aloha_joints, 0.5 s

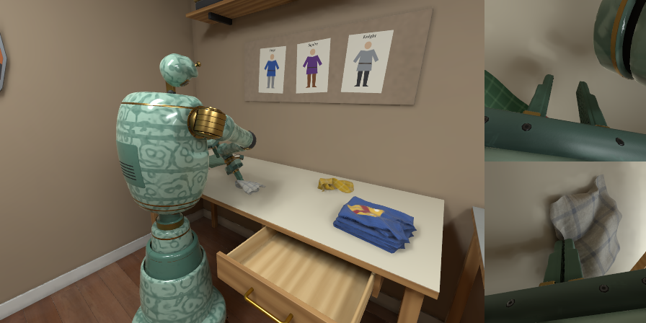R joints 77 -6 -107 64 119 -136 128, 443 -60 822, 0 -63 -77, -1 -77 63, 2. L joints 41 29 -34 119 88 -130 23, 481 159 940, 34 -16 -93, -91 -31 -28, 34. Torso joints 331. Base. Camera -503 -886 1320, 72 63 -29, 65 -76 -1
[0.716, 0.508, -0.601, 2.071, 1.534, -2.270, 0.396, 0.31, 1.337, -0.112, -1.863, 1.113, 2.074, -2.377, 2.232, 0.02, 0.331, 0.000, 0.000, 0.000]

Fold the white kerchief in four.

[0.716, 0.508, -0.601, 2.071, 1.534, -2.271, 0.396, 0.31, 1.337, -0.111, -1.863, 1.114, 2.074, -2.377, 2.232, 0.13, 0.331, 0.000, 0.000, 0.000]
